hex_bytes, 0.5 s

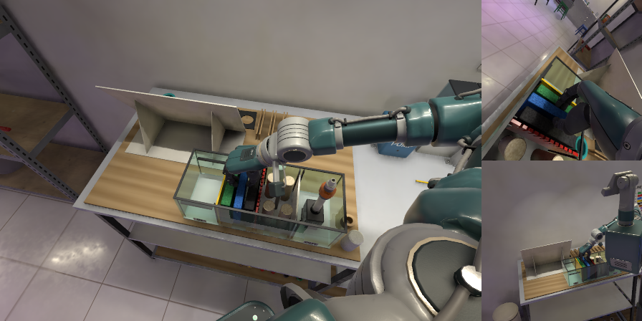R 1 554 325, 0 100 6, -98 -1 21, 20, tips 15 27 125, 24 62 126, 6 63 125, -10 43 56, -22 42 51. Base. Head -28 54. Camera 710, 0 81 58, 100 0 0

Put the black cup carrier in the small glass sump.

800800800800800800ADD7FE7DF7FF80085B80280083E8008037E68548017ED84C800800800800800
